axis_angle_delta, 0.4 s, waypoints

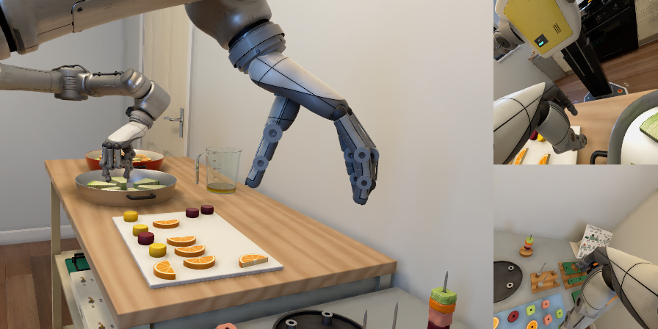R 502 -663 272, 0 0 -100, 71 -71 0, 104, tips 9 -10 133, 25 112 135, 7 113 135, -11 113 131. L 477 120 109, 0 1 -100, 89 46 0, 26, tips 14 -22 134, 16 -80 136, 7 -47 80, -11 -43 71. Base. Camera 187 -1065 385, 49 85 -19, 87 -49 7

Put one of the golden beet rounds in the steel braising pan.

right position: 0.0 0.0 -0.1
left position: 1.2 -8.3 -1.6; rotation: -0.07 -0.13 0.99 4.7; gripper: 2.5; thumb: 0.0 0.0 0.0; index: 0.0 0.1 0.0; middle: 0.0 0.0 0.0; ring: 0.0 0.0 -0.1
base: 0.0 0.0 0.0
